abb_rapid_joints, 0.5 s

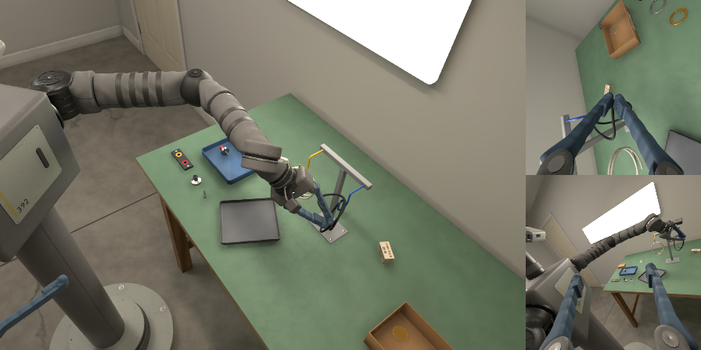R joints 28 28 38 135 -94 120 -30, 305 -228 1259, 16 98 -7, 94 -17 -29, 124. L joints 91 25 -86 75 -149 80 -43, 793 140 1062, 69 2 -73, -70 -24 -67, 2. Camera 750 -452 1850, -14 66 -74, 97 24 3
T_ROB_R: MoveAbsJ [28.4,27.6,38.5,134.6,-94.3,119.6,-29.9], vmax, fine, tool0;
T_ROB_R: g_MoveTo 124.0;
T_ROB_L: MoveAbsJ [90.6,25.3,-86.3,75.1,-148.5,80.0,-42.5], vmax, fine, tool0;
T_ROB_L: g_MoveTo 2.2;

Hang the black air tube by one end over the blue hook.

T_ROB_L: MoveAbsJ [86.0,14.0,-91.3,55.2,-145.5,79.3,-41.3], vmax, fine, tool0;
T_ROB_L: g_MoveTo 0.3;
